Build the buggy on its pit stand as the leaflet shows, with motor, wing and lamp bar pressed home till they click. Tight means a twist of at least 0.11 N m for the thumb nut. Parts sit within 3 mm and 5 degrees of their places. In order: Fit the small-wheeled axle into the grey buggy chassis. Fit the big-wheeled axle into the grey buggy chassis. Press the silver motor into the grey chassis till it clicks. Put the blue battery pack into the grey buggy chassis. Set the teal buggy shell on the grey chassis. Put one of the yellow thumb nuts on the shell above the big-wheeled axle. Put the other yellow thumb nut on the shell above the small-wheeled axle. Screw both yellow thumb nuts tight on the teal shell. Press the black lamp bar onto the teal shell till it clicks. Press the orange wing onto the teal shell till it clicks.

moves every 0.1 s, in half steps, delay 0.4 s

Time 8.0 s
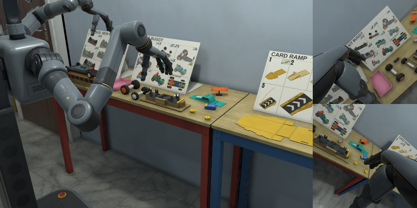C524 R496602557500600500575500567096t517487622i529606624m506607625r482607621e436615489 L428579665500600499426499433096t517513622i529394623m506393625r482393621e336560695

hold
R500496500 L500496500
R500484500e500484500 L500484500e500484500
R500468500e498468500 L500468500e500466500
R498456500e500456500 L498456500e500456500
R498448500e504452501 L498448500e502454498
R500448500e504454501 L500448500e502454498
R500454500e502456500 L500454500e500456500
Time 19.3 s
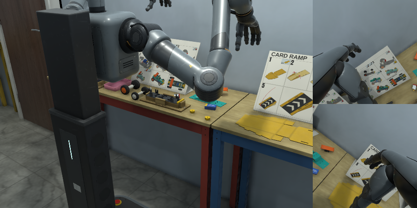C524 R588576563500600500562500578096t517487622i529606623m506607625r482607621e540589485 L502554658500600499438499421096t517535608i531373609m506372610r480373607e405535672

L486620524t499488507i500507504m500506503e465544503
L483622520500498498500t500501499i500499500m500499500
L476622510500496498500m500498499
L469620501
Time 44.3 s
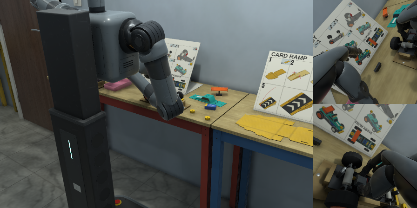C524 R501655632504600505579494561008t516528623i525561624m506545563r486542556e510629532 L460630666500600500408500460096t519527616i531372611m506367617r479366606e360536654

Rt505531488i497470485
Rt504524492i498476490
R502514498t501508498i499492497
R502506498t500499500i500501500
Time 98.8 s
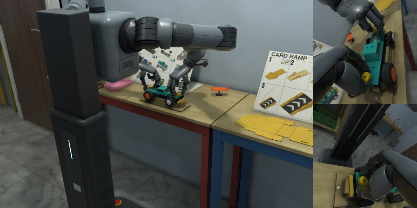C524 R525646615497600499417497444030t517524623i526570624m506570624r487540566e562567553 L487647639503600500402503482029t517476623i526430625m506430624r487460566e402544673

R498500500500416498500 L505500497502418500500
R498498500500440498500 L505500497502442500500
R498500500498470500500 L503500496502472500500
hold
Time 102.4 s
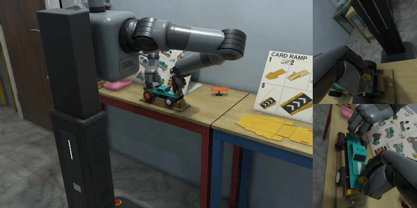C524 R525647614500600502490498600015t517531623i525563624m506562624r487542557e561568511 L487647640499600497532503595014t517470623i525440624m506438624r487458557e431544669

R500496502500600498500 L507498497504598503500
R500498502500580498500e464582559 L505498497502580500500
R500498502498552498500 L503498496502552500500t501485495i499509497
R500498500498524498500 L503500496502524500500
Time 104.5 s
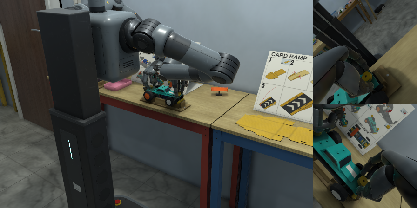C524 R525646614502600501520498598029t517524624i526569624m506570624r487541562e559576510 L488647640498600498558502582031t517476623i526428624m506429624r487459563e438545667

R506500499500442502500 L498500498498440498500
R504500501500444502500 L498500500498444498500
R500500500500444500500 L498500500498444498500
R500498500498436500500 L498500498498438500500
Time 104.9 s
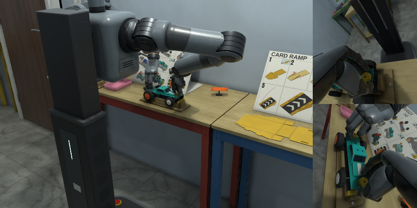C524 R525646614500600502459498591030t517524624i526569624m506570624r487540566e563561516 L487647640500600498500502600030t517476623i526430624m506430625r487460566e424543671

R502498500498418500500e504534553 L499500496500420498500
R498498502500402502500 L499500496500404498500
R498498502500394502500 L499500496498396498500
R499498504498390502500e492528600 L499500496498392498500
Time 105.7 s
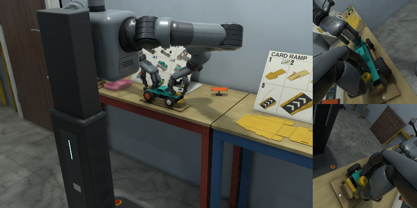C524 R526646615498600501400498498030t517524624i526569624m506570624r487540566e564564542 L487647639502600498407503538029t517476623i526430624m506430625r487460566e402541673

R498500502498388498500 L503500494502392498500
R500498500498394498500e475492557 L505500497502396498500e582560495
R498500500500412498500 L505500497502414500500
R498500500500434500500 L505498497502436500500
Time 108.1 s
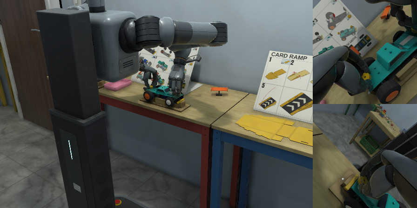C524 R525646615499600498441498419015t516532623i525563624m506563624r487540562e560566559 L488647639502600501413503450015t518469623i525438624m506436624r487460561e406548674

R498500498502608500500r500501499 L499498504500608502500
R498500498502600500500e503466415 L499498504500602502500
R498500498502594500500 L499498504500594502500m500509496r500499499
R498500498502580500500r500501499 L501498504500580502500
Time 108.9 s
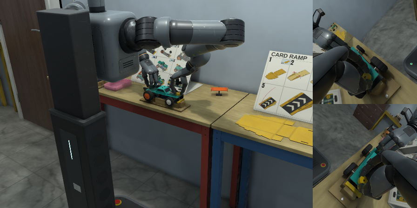C524 R525646615499600501420498560015t517532623i525563624m506563624r487541558e565555525 L487647640502600498451503587014t518468623i525439624m506436624r486458557e414542673

R496498499500564500500 L502498498502564502500t500486496i500506499
R496498499502566498500 L504498501502566502500t500488497i500505499m500508497
R498500502502576498500 L504500501502576500500t500486495i500506498
R497498504500594498500 L504498499502594500500t500483494m500509496
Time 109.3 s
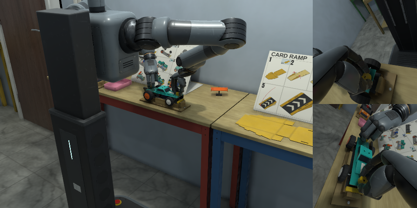C524 R525646614499600501459498591015t517532623i525563624m506562624r487542557e563561516 L487647640501600497500503600014t518469623i525439624m506437624r486457556e424544671

R498498502500608498500 L504498499502606502500i500506498e586494455
R500498502502610498500 L504498499502610502500
R500496502500598498500 L507498497502598500500t500484495
R498498502498580498500 L505498497502578500500
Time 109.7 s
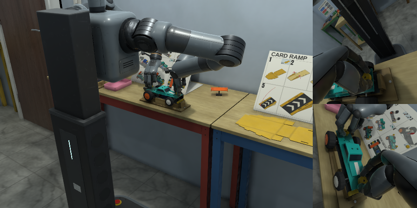C524 R525647614500600502507498600015t517532623i525563624m506562624r487542557e559577510 L487647641499600497548503588015t518469623i525439624m506437624r486457556e439545666

R498498502499554496500 L502500498502552500500
L502500498502524500500
hold
R500498500500500500500 Lt500487496i500505499m500508497
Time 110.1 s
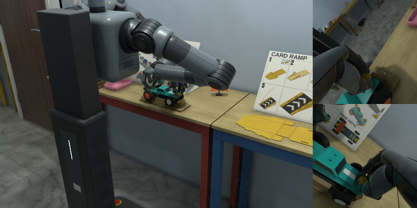C524 R525647614501600502575498567015t517532623i525563624m506562624r487542557e551599520 L488647641497600499595503530014t518469623i525439624m506437624r486457556e452543657

Lt500485495i500506498m500509496
Lt500484495i500507498m500510496
Rt501508498i500496499m500496499 Lt500492498i500504499m500505498
R500498500500498500500t500499500i500499500m500499500 L500500498500498498500t500501500i500499500m500500501
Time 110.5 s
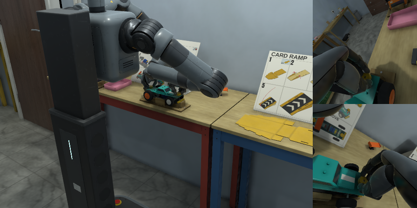C524 R525646615503600502585497553015t517532623i525563624m506562624r487542557e549602522 L488647641497600500599503514015t518469623i525438624m506437624r486457556e454542656

R500496500500496500500i500501500m500501500 L500500498500496498500m500499500
R498496500500496500500t500499500i500502500m500502500 L502498498498494500500t500501500i500498500m500499500
R498496500500484500500t500499500i500503500m500502500e513480492 L502498498498482500500t500502500i500498500m500498499
R500498500500460500500t500498500i500503500m500502500 L500500500500460500500t500503500i500498500m500498499
R500500498500432500500t500497500i500503500m500504499 L498500502500434500500t500505500i500495500m500496500r500501504
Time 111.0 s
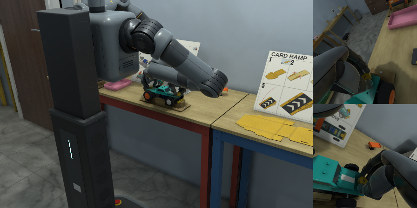C524 R525646615502600502584497554018t517529623i525564624m506563624r487542557e549601522 L488647641498600500599502515018t518470623i525437624m506435625r486457556e453542656

R501502496500408500500m500503500e536402441 L496500501498408498500t499504500i501495500r500501505e450510537
R501500496500394500500m500502500 L496500501498394498500t499503500r500501505
R498500498500390502500t500498500i500501500m500501500r500499505 L494500501498392498500i500499500r500501505
R500500498502400502500i500501500m500501500r500498506 L494500501498400500500r500501505
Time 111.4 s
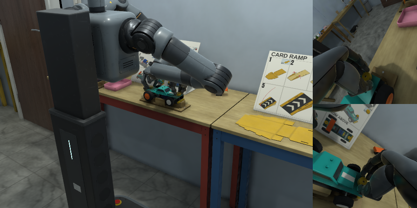C524 R525646615502600502564497577023t517527623i525567624m506567624r487542557e554593516 L488647641497600499590503544024t518473623i525433625m506432624r487458557e449544660

R502498500504418503500i500501500r500498506 L494500501498418500500r500501504
R504498501502432502500t500499500i500501500r500500505 L496500499498432498500
R504498499500436502500 L498500498498436498500e443494515
R504500499500440502500m500501500 L498500498498440498500
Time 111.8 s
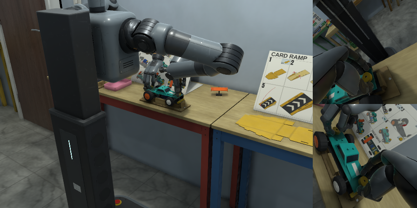C524 R524646614501600502491498600027t516525623i526569624m506569624r487541561e560571510 L487647641499600498532502595030t517476623i526430625m506430625r487459564e433545668

R504500501500444500500r500500501 L496502499498444498500
R502500500500444500500 L496502499498444498500
R502500500498436500500e507506544 L498500498500438498500
R502500500498418500500 L499500496500420498500
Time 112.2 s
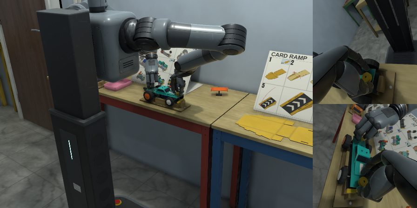C524 R525646614499600503445497583029t516524623i526570624m506570624r487540566e564557518 L487647640500600497483503599030t517476623i526430625m506430625r487460566e421543672

R498498502498402502500 L499500496498404498500
R497496504500392502500 L499500496498396498500
R497498504500390502500 L499500496500392498500
R500500502498390502500e485526599 L501498496500392498500
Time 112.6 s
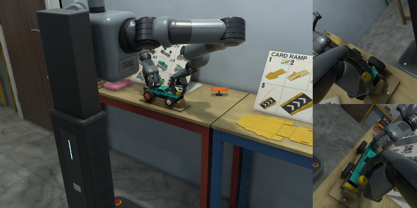C524 R526646614499600502411499546029t516524623i526570624m506570624r487540566e565558528 L487647640502600498437503577030t517476623i526430625m506430625r487460566e409542673

R500500502498388500500 L503498496500392498500
R500500502498388500500e473510595 L503500496500392498500
R498500502498388500500e473492585 L503502496500390498500
R498498502500390498500 L503500496500390498500
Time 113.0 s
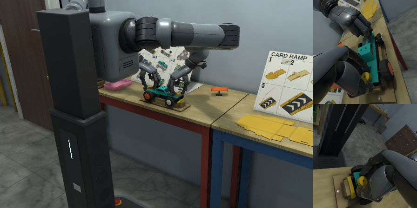C524 R525646615497600500406498467029t516524623i526570624m506570624r487540566e564565547 L487647639503600499400503507030t517476623i526430625m506430625r487460566e402541673

R498500500500394498500e475492557 L503500496502396500500e582562495
R498500498498410498500 L505500495502414500500
R498500500498434498500 L505500495502438500500e554542488
R498500500498466500500 L503500496502468500500
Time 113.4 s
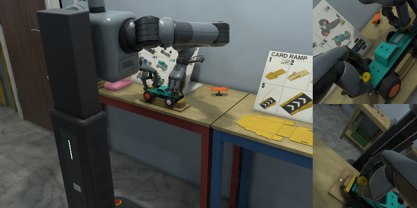C524 R525646615498600498461498408029t516524623i526570624m506570624r487540566e558565564 L488647639503600500428502430030t517476623i526430624m506430625r487460566e412552674

R500500500500490500500 L502500498502490500500
hold
hold
Rt500502500i500498500m500497500 L500500500500502500500t500498500i500503500m500503500
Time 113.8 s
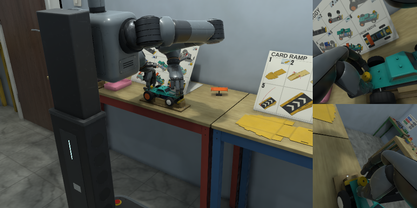C524 R525646615500600497510497401029t516524623i526570624m506570624r487540566e555564570 L488647639501600502469503405030t517476623i526430624m506430625r487460566e422560672

R500500498498504500500t500503500i500496500m500496500 L502500500500504500500t500496500i500504500m500505500
Rm500496500 L502500500500504500500i500504500m500505500
R498500500500504500500t500503500i500496500m500496500 L500500500500504500500t500497500i500504500m500505500
Ri500496500m500496500 L500500500500504500500t500497500i500504500m500505500
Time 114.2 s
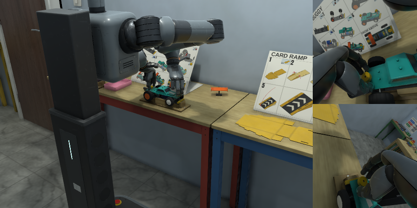C524 R525646615500600498511498401028t516525623i526569624m506570624r487540566e555564570 L488647639501600503469503405029t517476623i526431625m506431625r487460566e423560672

R500500498500508500500t500503500i500496500m500496500 L500500498500508500500i500504500m500500499
R500500498500528500500i500499500m500499500 L498500498500528500500t500501500i500501500m500501499
R500500500500554498500t501510498i500497499m500497499r500500498 L498500500500554502500t501495499i500503499m500505499r500500499e464464509
R500500500500580498500t502517495i500494498m500494497r500500497 L498500500500580502500t501489497i500506498m500508498r500500497
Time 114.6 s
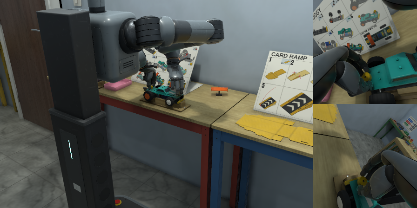C524 R525646615500600497508497400020t517528623i525564624m506564624r487540566e555564570 L488647639501600503466503406019t517472623i525436625m506436625r487460566e422560672

R500500498500598500500t503517494i499493497m500493496r500500497e522502453 L498500500500598500500t501486496i499507498m500508497e424444506
R502500498500608500500t502517495i499490497m500490496r500500497 L496500499500608500500t501484495r500500497
R502500498500610500500r500500497e528494427 L496498499500610502500t501483495i499507498m500508497r500500497e438450494
R500498498502608500500r500500497 L496498499500610502500r500500497
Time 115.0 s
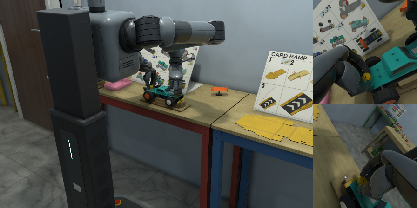C524 R525646615500600497469497405016t516530623i525563624m506563624r487540565e557565566 L488648639501600502433503425016t517470623i525438624m506438624r487460565e415553674

R500500498502608500500t503517495r500500497 L498498502498610502500t501484495m500509496r500500497
R500500498500608502500e517476405 L498498502498610502500r500500497
R498500498500608500500r500501498 L498498502500608502500
R498500498500602500500 L499498504500602502500
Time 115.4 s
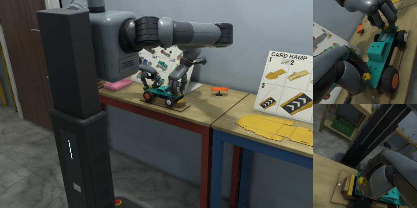C524 R525646615499600498409498458015t516530623i525562624m506562624r487540561e563564551 L487647639503600501400503498015t517469623i525438624m506438624r487460561e402543673

R501500496502594500500 L501498504500594502500r500499499
R501500496502582498500r500501499e496464449 L502498502500580502500
R498500498502566498500 L502498502500566502500e549512498
R496500497502556500500 L502500502500558502500t501485495r500499499
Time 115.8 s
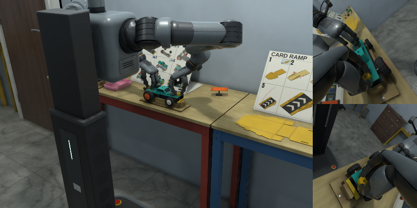C524 R525646615498600500407498537015t516530623i525562624m506562624r487541558e565559532 L487647639502600498430503572015t517469623i525438624m506438624r487460558e408541673

R496500499502552500500e492534450 L502500502500554502500e527506498
R496500497500556500500 L502498502502556500500e550504490
R496500497500562498500 L502498500502562502500
R498498500502566498500 L502498500502566502500t501491497i500505498m500507497r500499499
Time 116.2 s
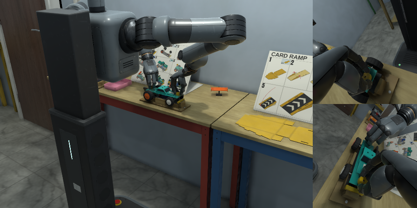C524 R525646615499600501440498580015t516531623i525563624m506562624r487542557e565554522 L487647640501600497477503597014t517469623i525438624m506438624r487459557e419544672

R498500502502576498500 L502498500502576500500t501490497
R498500502500592498500 L504498501502592500500
R500498502500606498500 L504498499502604502500t501488497e584492456
R500498502501610496500 L504498499502608502500t501486496m500507497
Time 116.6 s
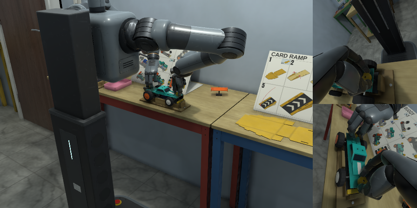C524 R525646614499600502482498598015t517531623i525562624m506562624r487542557e562566512 L487647640500600497524503597015t517469623i525438624m506438624r486458557e430545670

R500498502501600496500 L504498499502600502500t501484495i500506498m500508497
R498498502500582498500 L502500498502580500500i499507498
R498498502498556498500e474554549 L502500498502554500500
R498498502498526498500 L502498498502526500500
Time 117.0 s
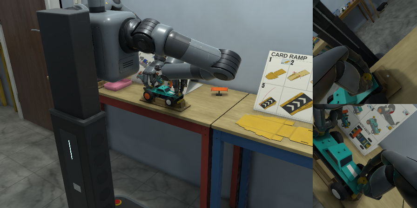C524 R525646614501600502554498584015t517531623i525562624m506562624r487542557e556588514 L488647641498600498584503554015t517470623i525438624m506438624r486457556e447544661

Lt500487496i500506498
Lt499490497i500504499m500506498
hold
Rt501510497i500495498m500495498 Lt500495499i500503500m500504499
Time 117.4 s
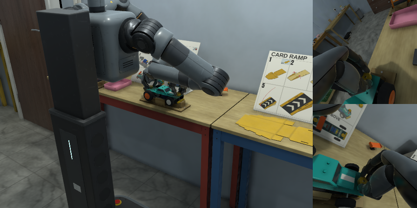C524 R525646614502600502585497553015t516530623i525562624m506562624r487542557e550600523 L488647641497600499599503514015t517469623i525438624m506438624r486457556e454542656

R500498502500498500500t500501500i500499500m500499500 L500500500500498498500t500499500i500501500m500501500
R500496502500496500500t500499500i500501500m500501500 L500500500500496498500t500501500i500500499m500500499
R498496500500496500500t500499500i500502500m500501500 L500498498500496500500t500501499i500499499m500499499
R498498500500484500500t501499500i500502500m500502500 L500498498500484500500t500502500i500498500m500498500
R498498498500462500500t501498500i500503500m500502500 L500498500498462500500t500503500i500498500m500498500
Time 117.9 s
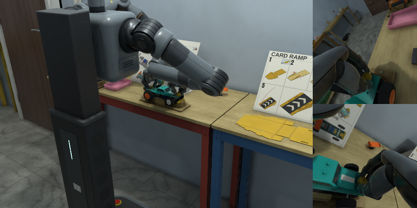C524 R525646615503600501585497553016t516530623i525562624m506562624r487542557e550600523 L488647641497600500599503514016t517470623i525437625m506437625r486457556e453542656

R500500498500436500500t500495500i500505500m500505500r500499503 L498498502498436500500t500503500i500496500m500496500
R500502498500410500500t500496500r500499505e536406441 L496500501498410500500m500497500e450510537
R500500498502394500500i500503500r500499505 L496502501498396498500t500502500m500497500r500501502
R499500496502390502500r500499505 L496502501498392498500r500502506
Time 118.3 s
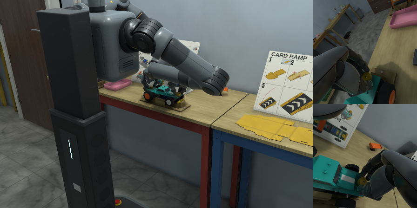C524 R524646615502600501579497562021t516528623i525565624m506565625r487542557e552597520 L488647640497600500597503524020t517472623i525434624m506435624r486457556e451543658

R501498496502398502500m500501500r500499504 L494500501498398500500t500502501i500499500r500502508
R502496500502416502500r500500503 L494500501498416500500m500499500
R504498501500432502500r500500502 L496500499498430498500r500500504
R504500499500436502500 L496500497498436498500r500500503
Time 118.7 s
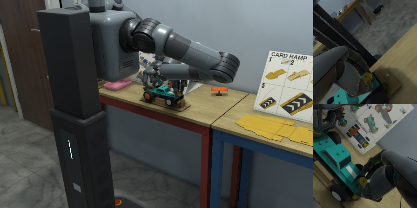C524 R525646614502600502521498598029t516524623i526569624m506569625r487541562e559576510 L488647640499600498560502580027t517475623i526431624m506431624r487458557e438545667

R504500499500440502500 L496500499498440498500e444488511
R506500501500444500500 L496500499500444498500
R504500501500444500500 L498500498500444500500
R500500500500438500500 L498500498498440500500
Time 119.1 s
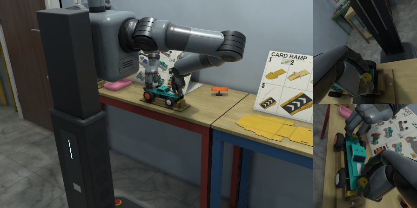C524 R525646614500600502461498592030t517523623i526570624m506570625r487540566e563560516 L487647640500600497501503600030t517476624i526430624m506430624r487459565e423545672

R500500502498424500500 L498500498498426498500
R498498502498410502500 L498500498500412498500
R498496502498400502500 L499500496500402498500
R500498502498392502500e494530592 L501500496501396496500
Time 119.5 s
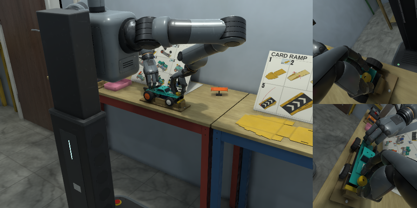C524 R526646614499600502426498567030t517523623i526570624m506570625r487540567e565555525 L487647640501600497458503591030t517476624i526430624m506430624r487459566e413542673

R500498502498390502500 L501500496501392496500
R500500502498388502500 L501500496500392498500
R500500502500388500500e475512593 L501500496500392498500e527534506
R500500502500390500500 L503500496500390498500
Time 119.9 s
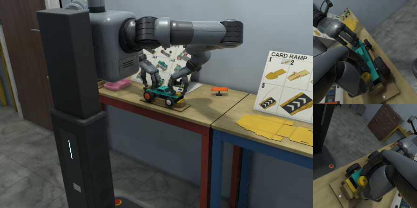C524 R526646615498600501400498504030t517523623i526570624m506570625r487540567e565562541 L487647639502600499410503543030t517476624i526430624m506430624r487459566e402541673

R498500502498390498500 L503500496500390498500e574550504
R498500502498390498500 L503500496500392500500
R498498500498404498500e479492545 L505500495502408500500
R498498500500426498500 L505500495502430500500
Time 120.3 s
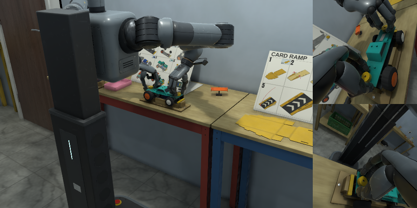C524 R525646615498600499430498428030t517523623i526570624m506570625r487540567e560565560 L487647639503600500408503462030t517476624i526430624m506430624r487459566e407548674

R498498500500456500500 L503500496502458500500e538524492
hold
R500500500
hold
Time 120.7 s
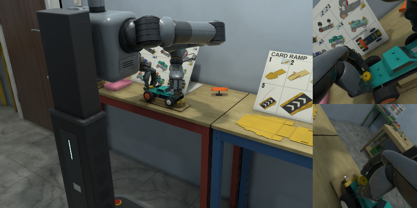C524 R525646615500600497498497400030t516523623i526570624m506570625r487540567e556564569 L488647639502600502458502409030t517476624i526430624m506430624r487459566e421559673

Rt500501500i500499500m500498500 Lt500498500m500501500
R500502498t500505500i500496500m500495500 L502500500t500494500i500504500m500505500
R500504498500502498500m500495500 L502502500500502500500
R500504498500504498500t500504500i500496500m500495500 L502502500500504500500t500495500m500505500
